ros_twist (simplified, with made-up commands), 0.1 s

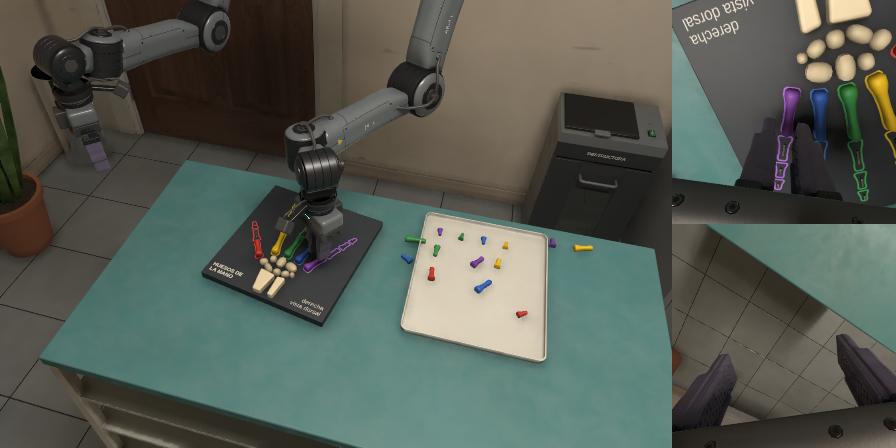R 584 -277 187, 0 1 -100, 52 85 0, 94. L 485 203 67, 1 0 -100, -39 -92 0, 18. Base. Camera 1099 608 892, -60 -36 -72, -51 86 0

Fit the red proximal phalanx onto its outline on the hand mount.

right_twist: {linear: {x: 0.000, y: 0.000, z: 0.000}, angular: {x: 0.00, y: 0.00, z: 0.00}}
right_gripper: {position: 0.094}
left_twist: {linear: {x: -0.056, y: 0.098, z: 0.011}, angular: {x: 0.00, y: 0.05, z: -1.14}}
left_gripper: {position: 0.027}
cmd_vel: {linear: {x: 0.000, y: 0.000}, angular: {z: 0.00}}
